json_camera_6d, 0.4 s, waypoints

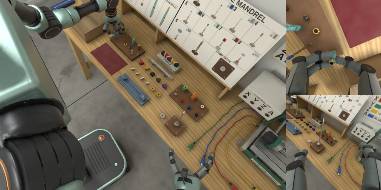R 178 223 715, 32 -61 72, 92 2 -40, 126, tips 0 -75 146, 12 74 147, -12 74 147. L -164 -362 1128, -1 40 92, -98 18 -9, 5, tips 0 12 129, 12 -10 131, -12 -10 131. Base. Camera 927, 4 -44 -90
{"right": {"position": [0.178, 0.223, 0.715], "rotation": [-0.229, -0.790, -0.569, 0.918, 0.018, -0.396], "gripper": 0.126, "thumb": [0.000, -0.075, 0.146], "index": [0.012, 0.074, 0.147], "middle": [-0.012, 0.074, 0.147]}, "left": {"position": [-0.164, -0.362, 1.128], "rotation": [0.203, 0.899, -0.387, -0.979, 0.182, -0.092], "gripper": 0.005, "thumb": [0.000, 0.012, 0.129], "index": [0.012, -0.010, 0.131], "middle": [-0.012, -0.010, 0.131]}, "base": [0.000, 0.000, 0.000]}

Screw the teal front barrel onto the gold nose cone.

{"right": {"position": [0.178, 0.223, 0.715], "rotation": [-0.231, -0.790, -0.569, 0.918, 0.018, -0.397], "gripper": 0.126, "thumb": [0.000, -0.075, 0.146], "index": [0.012, 0.074, 0.147], "middle": [-0.012, 0.074, 0.147]}, "left": {"position": [-0.164, -0.363, 1.127], "rotation": [0.667, 0.699, -0.259, -0.745, 0.610, -0.271], "gripper": 0.000, "thumb": [0.000, 0.009, 0.128], "index": [0.012, -0.007, 0.130], "middle": [-0.012, -0.007, 0.129]}, "base": [0.000, 0.000, 0.000]}
